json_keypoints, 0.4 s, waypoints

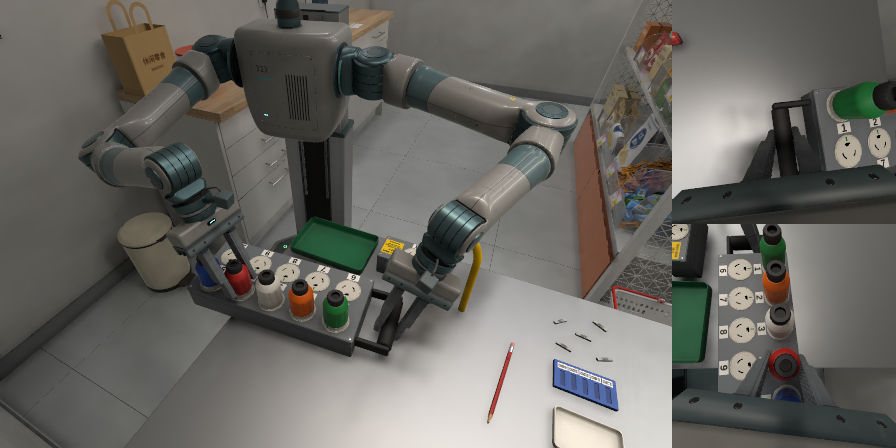R 636 107 94, 9 32 -94, 96 -27 0, 47. L 609 413 30, 23 -30 -93, -4 -95 30, 30. Camera 1000 440 646, -71 -24 -66, -31 95 -2
{"right": {"points": [625.5, 68.2, 207.2, 604.0, 116.2, 94.2, 668.8, 97.9, 94.2]}, "left": {"points": [581.6, 448.9, 140.8, 608.0, 389.1, 37.2, 610.0, 436.5, 22.3]}}

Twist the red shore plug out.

{"right": {"points": [626.2, 66.9, 214.7, 609.9, 115.3, 102.4, 664.3, 97.8, 101.5]}, "left": {"points": [581.0, 448.0, 140.7, 607.9, 403.3, 32.1, 608.9, 422.5, 26.3]}}
